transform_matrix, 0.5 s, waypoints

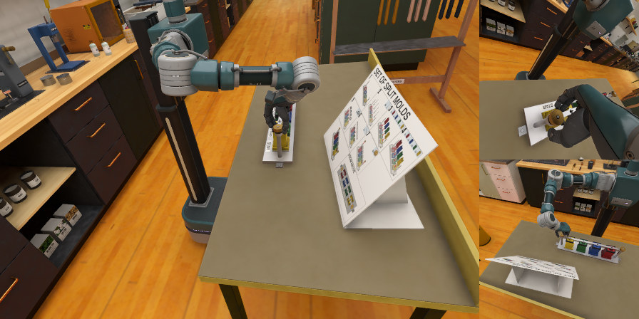R 467 -325 988, 0 1 -100, -74 67 0, 41, tips 15 18 124, 23 75 125, 6 75 125, -10 40 66, -21 39 59. Base. Camera 592 -1074 1481, -27 73 -62, 96 23 -14
matrix: -0.674 -0.739 0.003 0.467 -0.739 0.674 0.006 -0.325 -0.006 0.002 -1.000 0.988; gripper: 0.041; thumb: 0.015 0.018 0.124; index: 0.023 0.075 0.125; middle: 0.006 0.075 0.125; ring: -0.010 0.040 0.066; little: -0.021 0.039 0.059
base: 0.000 0.000 0.000

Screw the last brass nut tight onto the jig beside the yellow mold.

matrix: 0.197 -0.980 0.001 0.467 -0.980 -0.197 0.001 -0.325 -0.001 -0.001 -1.000 0.989; index: 0.023 0.074 0.126
